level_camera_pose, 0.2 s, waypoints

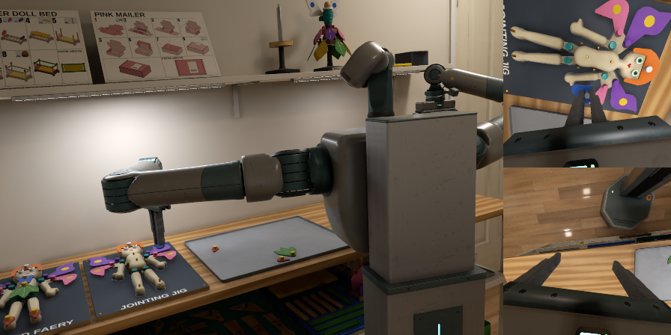R 647 245 1493, 0 100 0, -98 0 -19, 128. L -359 484 1381, 2 100 -1, -70 2 71, 13. Base. Camera 1356, -1 18 98, 100 8 0
R662561623500600500402500481128 L410621595502600499430502571013 B500500500

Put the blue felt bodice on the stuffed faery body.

L388621600500600500422500562013
